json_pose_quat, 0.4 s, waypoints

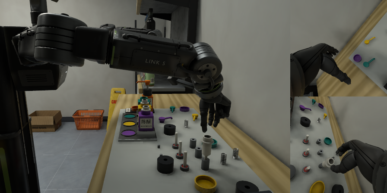R 562 -465 1007, 0 0 -100, 80 60 0, 39, tips 13 13 104, 20 66 105, 5 65 105, -9 34 55, -18 33 50. L 662 129 1092, 1 0 -100, -92 40 0, 81, tips 13 10 103, 18 -89 104, 3 -90 105, -11 -90 102, -24 -88 86. Base. Camera 275 -942 1217, 21 95 -24, 98 -22 0
{"right": {"position": [0.562, -0.465, 1.007], "rotation": [0.001, 0.448, 0.894, -0.001], "gripper": 0.039, "thumb": [0.013, 0.013, 0.104], "index": [0.020, 0.066, 0.105], "middle": [0.005, 0.065, 0.105], "ring": [-0.009, 0.034, 0.055], "little": [-0.018, 0.033, 0.050]}, "left": {"position": [0.662, 0.129, 1.092], "rotation": [0.003, -0.550, 0.835, -0.001], "gripper": 0.081, "thumb": [0.013, 0.010, 0.103], "index": [0.018, -0.089, 0.104], "middle": [0.003, -0.090, 0.105], "ring": [-0.011, -0.090, 0.102], "little": [-0.024, -0.088, 0.086]}, "base": [0.000, 0.000, 0.000]}

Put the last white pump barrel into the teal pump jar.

{"right": {"position": [0.561, -0.465, 0.973], "index": [0.020, 0.065, 0.105], "little": [-0.018, 0.033, 0.049]}}
